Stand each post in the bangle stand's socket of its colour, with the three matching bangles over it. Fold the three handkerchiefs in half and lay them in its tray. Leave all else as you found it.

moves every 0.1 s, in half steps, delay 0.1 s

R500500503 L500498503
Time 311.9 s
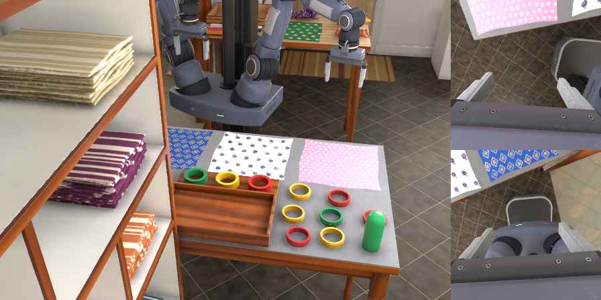C533 R467671671500600500411500545110e430615741 L604685637500600500411500545110e559616700

B502503502
B508509506
R500498500 L500500500 B516518513
B524528519
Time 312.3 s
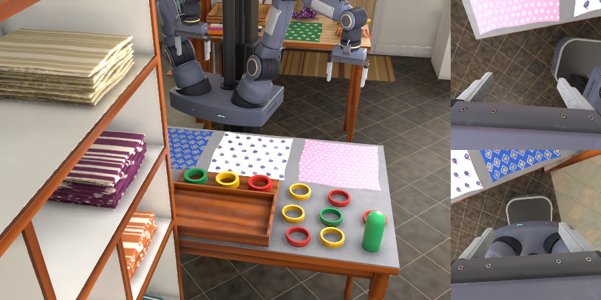C533 R469671669500600500410500544110e431615738 L606685636500600499410500544110e560616699

B531536525
B536542529
B541548533
B543551535
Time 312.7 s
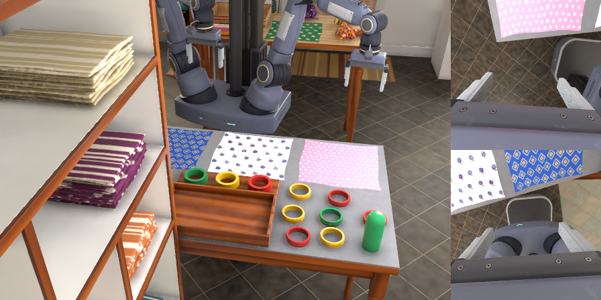C533 R482671648500600500407500537110e439615717 L622685625500600499407500537110e570616686

B542550534
B542550534
B540547532
B535542529
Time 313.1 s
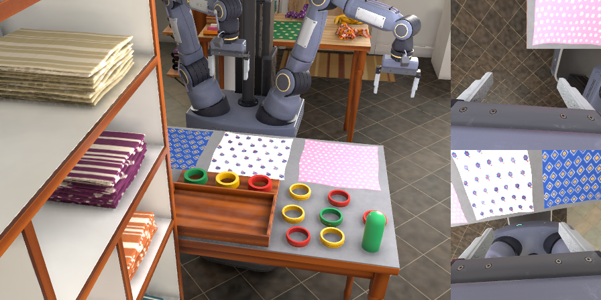C533 R504671621500600500404500528110e453615686 L645685612500600500404500528110e586616668

B529534524
B523526519
B515517512
hold
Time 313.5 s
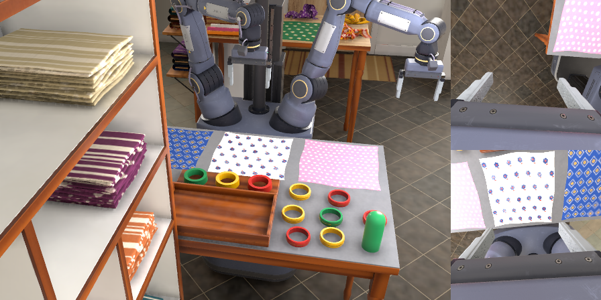C533 R519671604500600500402500521110e466615662 L661685606500600500402500521110e600616656

hold
hold
hold
hold
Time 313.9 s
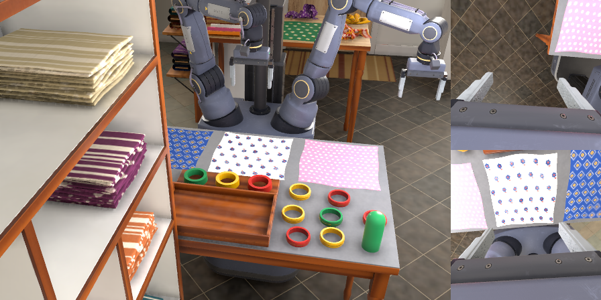C533 R519671604500600500402500521110e466615662 L661685606500600500402500521110e601616655

hold
hold
R485500497498504501470 L485498487497498500475
R470502488497508502500 L471500469496498501500
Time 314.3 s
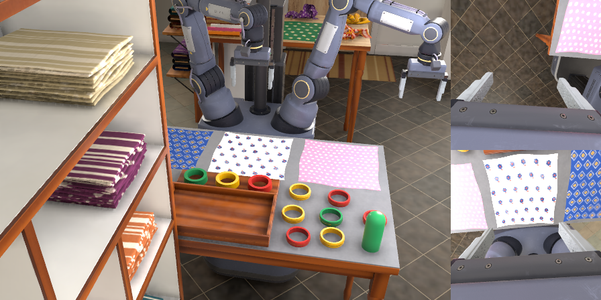C533 R520671604500600500402500521110e467615662 L661685606500600500402500521110e601616655

R455506482496510501500 L456500453493496501500
R448506479496512501500 L449502444493496501500
R439506474492514503500 L440502433491496502500
R434506470494516505500 L436502428490494500500
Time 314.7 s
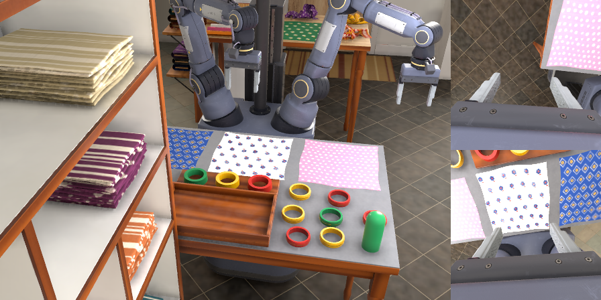C533 R510672600498600497404499529080e464615663 L652686595500600495402501518085e601616656

R431508470494518505500 L435502426490494500500
R428508470492518503500 L436502428488494501500
R428508470491518505500 L436502428488494501500
R425508469491518505500 L434502428488494501500
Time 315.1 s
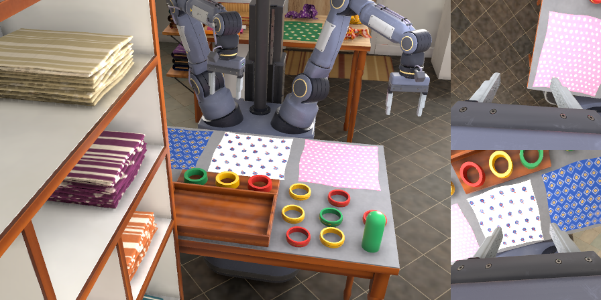C533 R496674593495600492409498541080e461615665 L638687579499599488401501514085e603616655

R427508468491518505500 L434504425491494502500
R427508468492518503500 L434502425490494503500
R427506468494518505500 L434502425488494501500
R425506469492518506500 L435502426488494501500
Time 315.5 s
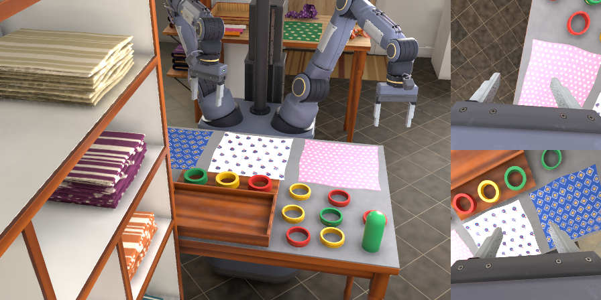C533 R480676586491599488415498553080e459616666 L625687563499598481400501509085e606617650

R428508470491518505500 L436502428490494500500
R428508470491518505500 L435500426488496501500
R431506470492518503500 L436502428488496501500
R436506474494516505500 L439502428488494501500
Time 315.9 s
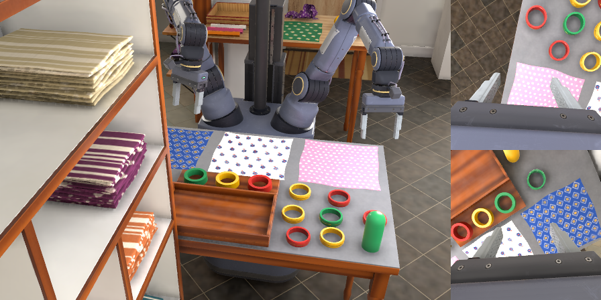C533 R465678579485598484423499564080e458616665 L611688547499596474400501505085e609620641

R440506475494514505500 L441502434490494500500
R448504479495512504500 L447500442491496502500
R459504484494510502500 L460500455493496501500
R467502487496508501500 L470500465
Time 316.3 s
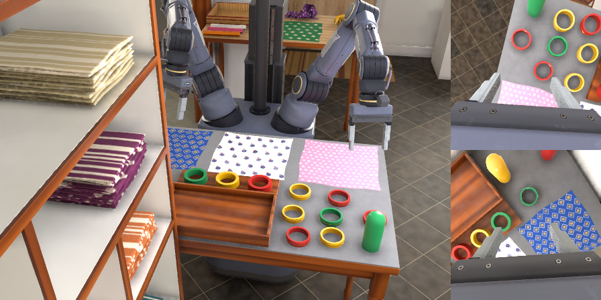C533 R453679573481597482430499571080e457617662 L599689533500595468400500501085e610623630

R482500494 L482498481496498501500
R494500499498502501500
hold
hold
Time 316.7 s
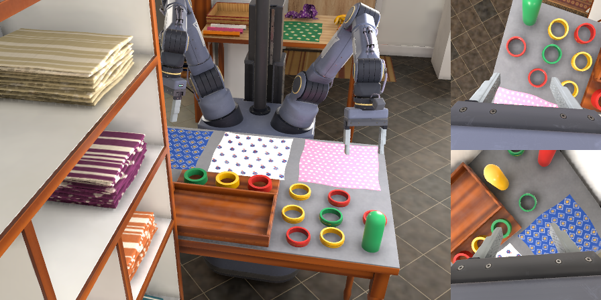C533 R450679572480596481432500573080e457617661 L596689529500594466400500500085e609624626

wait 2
R500498503
L501498504
hold
R500498503
hold
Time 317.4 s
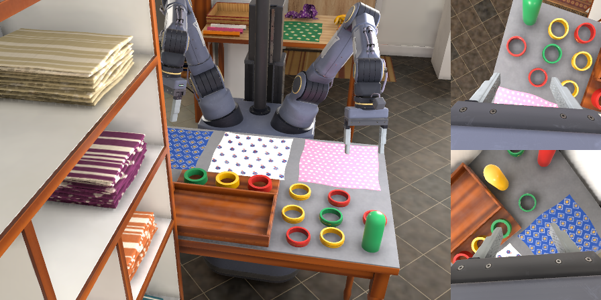C533 R450679572480596481432500573080e457617661 L596689530500594466400500500085e609624627

hold
R488506497498504501500 L499502488499500498500
R473512491498508504500 L498506474497500500500
R456520483498512507500 L498510461494500499500e507518467
R448524479496514508500 L498514456494498499500
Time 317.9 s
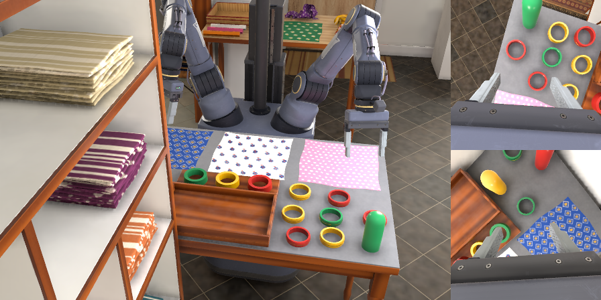C533 R446681570477596481435500576080e457617660 L596690526500594465400500500085e609625624

R442528477493516508500 L498516448493498501500
R438530475493518508500 L496516440490498500500
R434530473495518509500 L496516437492498499500
R434532473495518509500 L497518434492498499500
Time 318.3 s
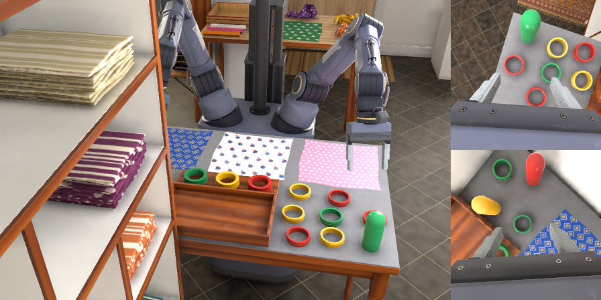C533 R434687565470593481445499583080e457619654 L596694514501591460400500498085e610629615

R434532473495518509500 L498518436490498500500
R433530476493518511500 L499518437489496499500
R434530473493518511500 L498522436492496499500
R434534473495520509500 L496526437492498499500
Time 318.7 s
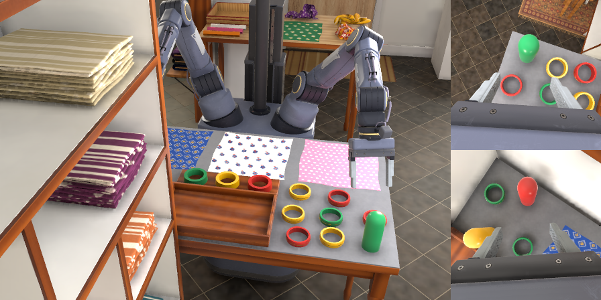C533 R419694559461590482457499590080e457622645 L595698500502589454400500496085e608636605

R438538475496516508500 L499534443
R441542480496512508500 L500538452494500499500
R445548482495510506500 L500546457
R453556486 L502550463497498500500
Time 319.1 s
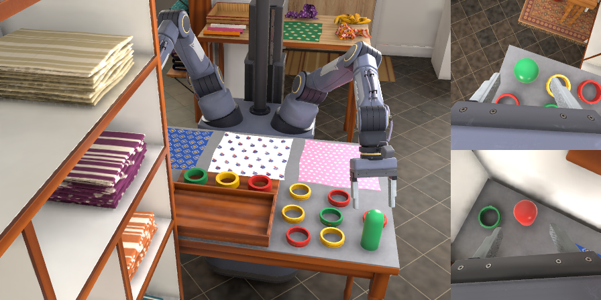C533 R406703553454587485467499594080e456627635 L595706488503587451400501496085e605644595

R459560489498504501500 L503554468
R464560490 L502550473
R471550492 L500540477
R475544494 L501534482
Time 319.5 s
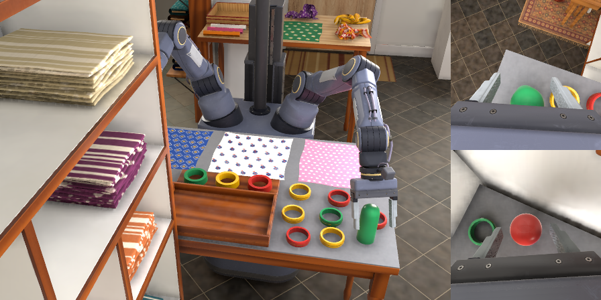C533 R397717550452587486470499595080e452635626 L595718480503587451400501495085e602655586

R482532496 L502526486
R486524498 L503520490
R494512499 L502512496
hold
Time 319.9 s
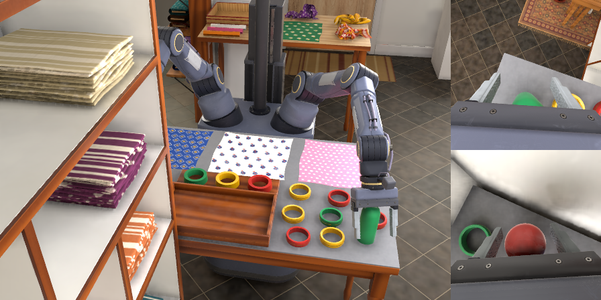C533 R394722550453587485470500595080e451637623 L595721478503587450400501495085e602658584

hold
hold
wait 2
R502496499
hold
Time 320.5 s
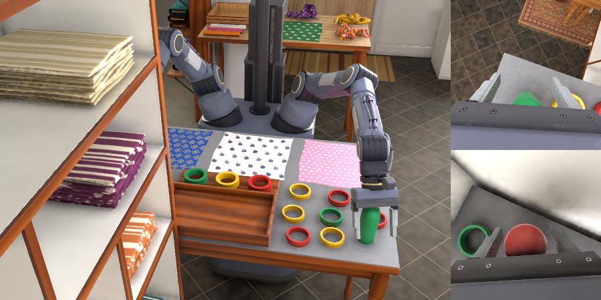C533 R394723550453587485470500595080e451638623 L595721478503587451400501495085e601658584

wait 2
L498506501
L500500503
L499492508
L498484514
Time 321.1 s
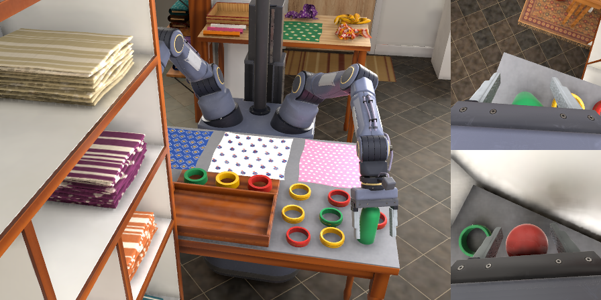C533 R394723549453587485470500595080e451638623 L595721478503587451400501495085e601658584

L497484522
L494494528
L494506528
L497512522
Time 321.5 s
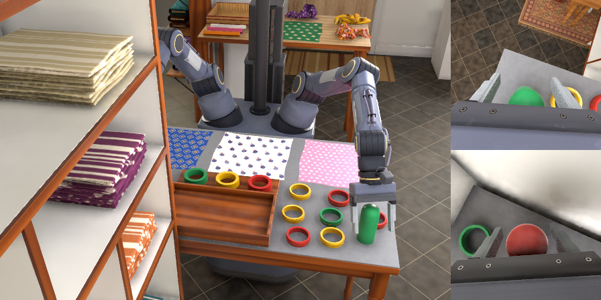C533 R394722549452587485470500595080e451638623 L594719481503587450400501495085e603653587

L498512517
L499508511e512502503
L499506508e508504501
hold
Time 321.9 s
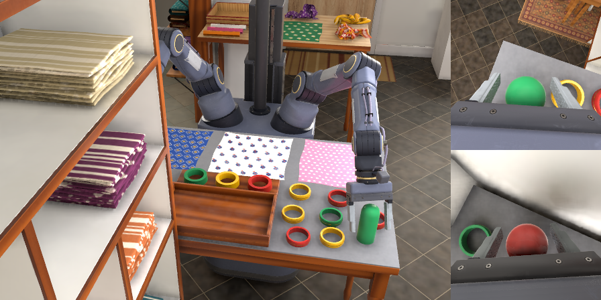C533 R394722549453587485470500595080e451638623 L594722485503587450400501495085e605651589

hold
hold
R500498503500500500460 L498498501498502501460
R500498503500500500460 L500498500498500501460
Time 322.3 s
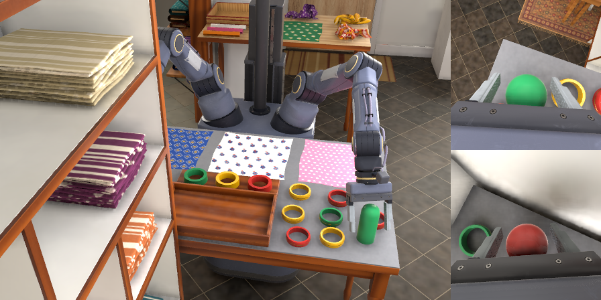C533 R394722549452587485470500595080e451638623 L594722485503587450400500495085e605651589

R501500502500500500460 L501498502500500500460
R501500502500500500460 L500498503500500500460
R501498502500500500460 L500498503500500500460
R500498503498500501460 L500498503500500500460
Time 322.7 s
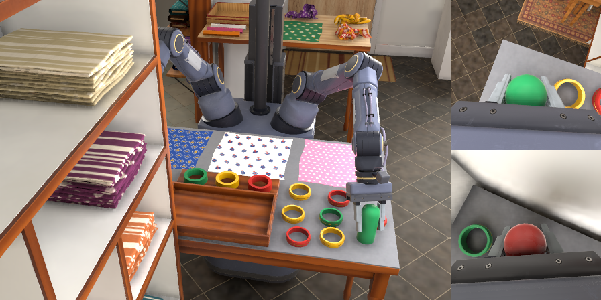C533 R394723549452587485470499595048e451638623 L594722485503587450400500495049e605651589

R500498503498500501490 L501498502500500500490
R500498503500500500490 L500498503500500500490
R500498500500500500490 L500498503500500500490
hold
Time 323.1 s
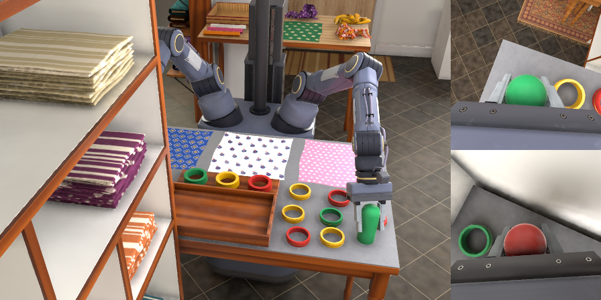C533 R394723549452587485470500595048e451638623 L594722485503587450400500495049e605651590

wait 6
R500498503
hold
hold
R500498503 L500480500
L498458501
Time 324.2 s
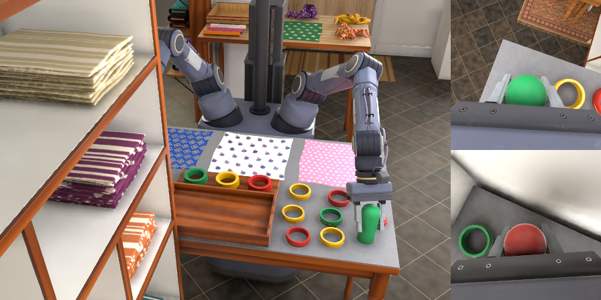C533 R394723549452586485470500595048e451638623 L594722485503587450400500495049e605651590

L498436504
L495426506
L472428516500504500500
L449444529500510500500
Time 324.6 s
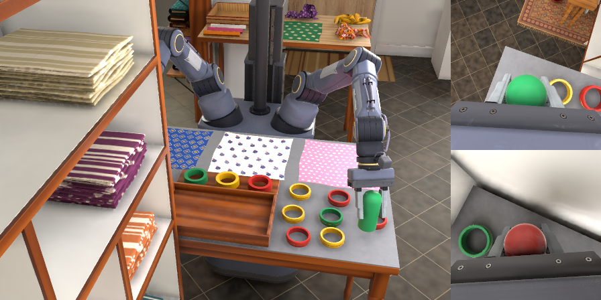C533 R394722549452586485470500595048e451638623 L593709486502587450400500495049e604648592

L429464540499514498500
L420484547500514500500
L416496548500514500500
L418496548500514500500
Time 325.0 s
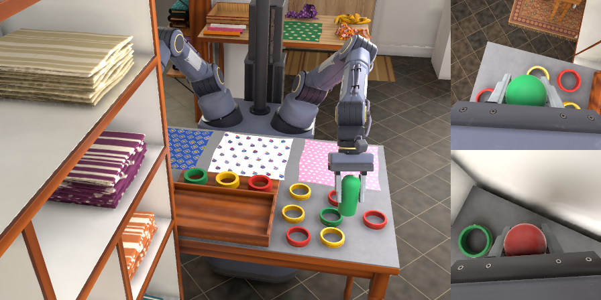C533 R394723549452586485470500595048e451638623 L578703494498587450400501505049e601640597

L418496548500514500500
L415498551501516502500e489484511
L416498548501516502500e489488509
L417498549500516500500e483488508
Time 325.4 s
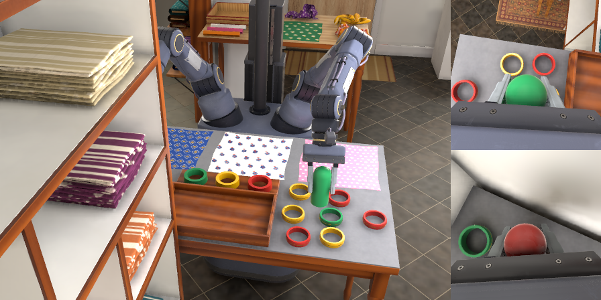C533 R394723549452586485470500595048e451638623 L560703504492587451401500516049e598635602

L415496551500514500500
L417496549500514500500
L414496549500516500500
L416498548500516500500
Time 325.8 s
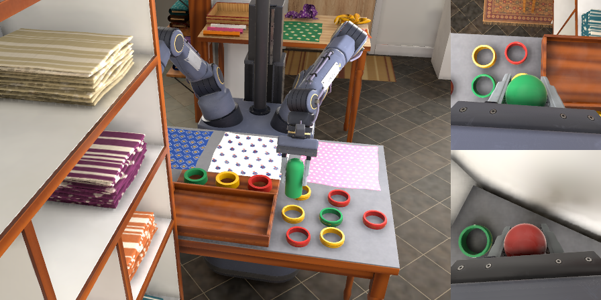C533 R394723549452586485470500595048e451638623 L542703514487587452404501526049e595632604

L418496548500514500500
L417498549501514502500
L418498548501514502500
L417498549500516500500
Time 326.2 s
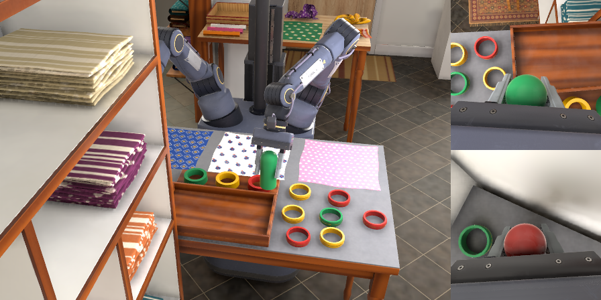C533 R394723549452587485470500595048e451638623 L524703524482587453407500536049e589630605

L417496549500516500500
L417496549500516500500e469506489
L418498548500514500500
L418498548500514500500
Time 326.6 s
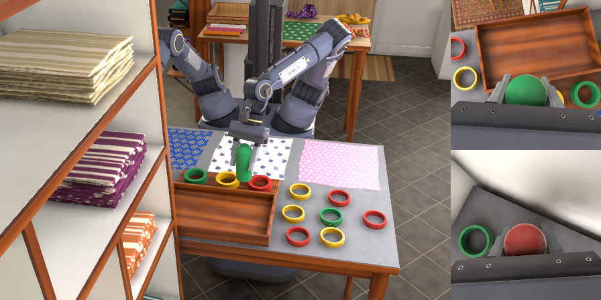C533 R394723549452587485470500595048e451638623 L506703534477587456412501547049e582629604

L418496548500514500500
L418496548501514502500
L418496548500516503500
L418498548498516501500
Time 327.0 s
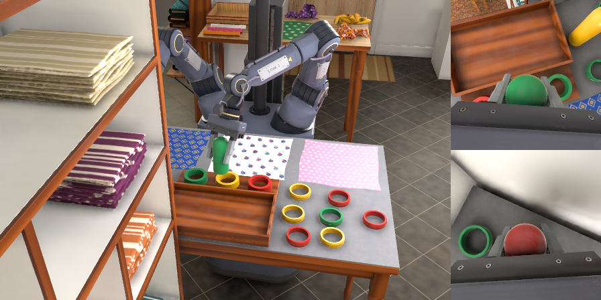C533 R394723549452587485470500595048e451638623 L489702544473587459417500556049e573630603

L418500548500514500500
L428506544500512500500
L447524533500510500500
L474540518498506501500
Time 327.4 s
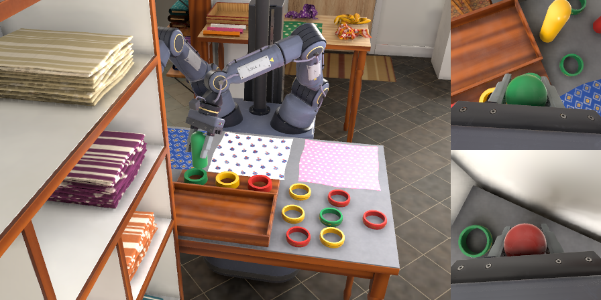C533 R394723549452587485470500595048e451638623 L471705554469587462423501564049e561633603

L492542509
L499532506e495512486
L501518502e499512488
L503506500e499506493
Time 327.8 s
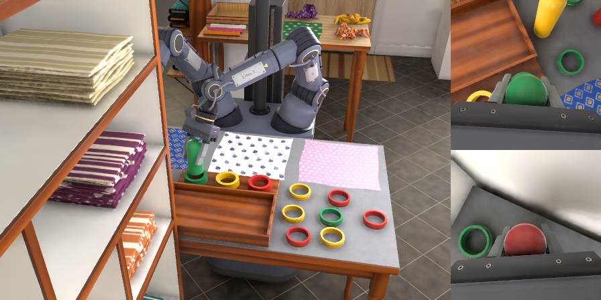C533 R394723549452587485470500595048e451638623 L470712555468587462424501565049e559635601

Le499502498
hold
hold
L501500502
L501504502
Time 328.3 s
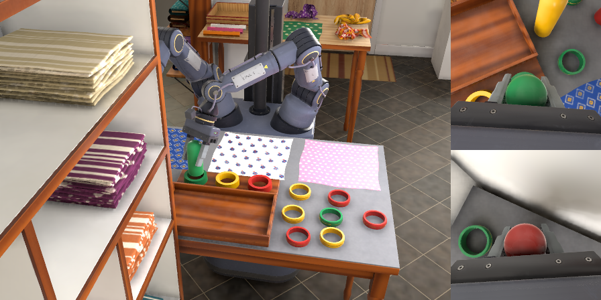C533 R394723549452587485470500595048e451638623 L470712555468587462424501565049e559635601

L503508500
L503508500
L501508502
L501506502
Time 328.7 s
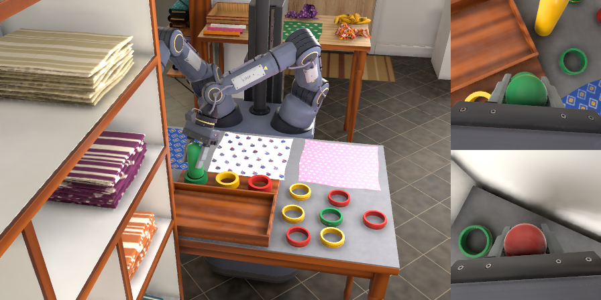C533 R394723549452587485470500595048e451638623 L470714555468586462424501565049e559636600

L502506503
L504506502
L504508502502500499500
L504510502
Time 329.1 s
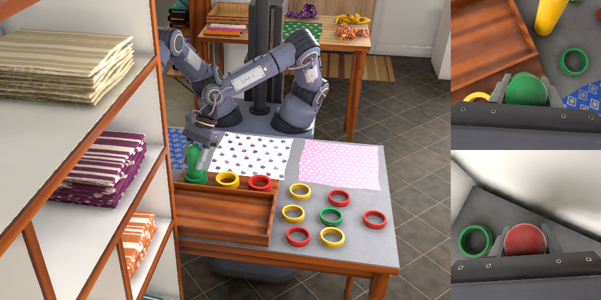C533 R394723549452587485470500595048e451638623 L470716555468586461424500565049e558636600

L502508503
L504508505
L505506504
L504508502
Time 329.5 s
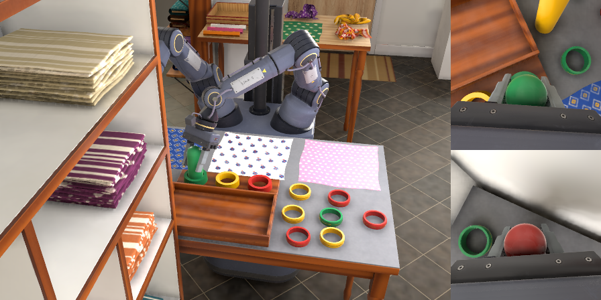C533 R394723549452587485470500595048e451638623 L470718555468587462424500565049e558636600

L504508502
L502506503
L504498502500500500500
hold
hold
